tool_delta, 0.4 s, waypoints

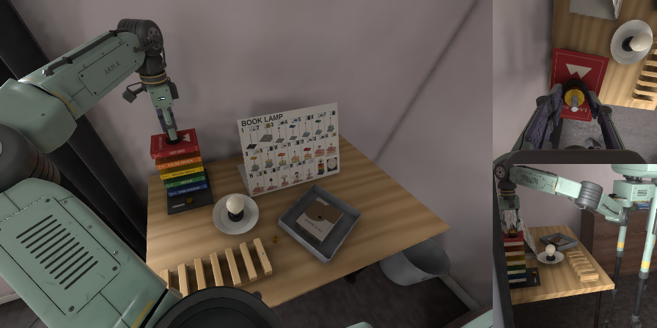R -237 341 505, -1 100 0, 46 0 -89, 43. Base. Head -20 44. Camera 622, 0 70 72, 100 0 0

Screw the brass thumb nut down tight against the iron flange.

R500500499500501395500 B500500500 E500500
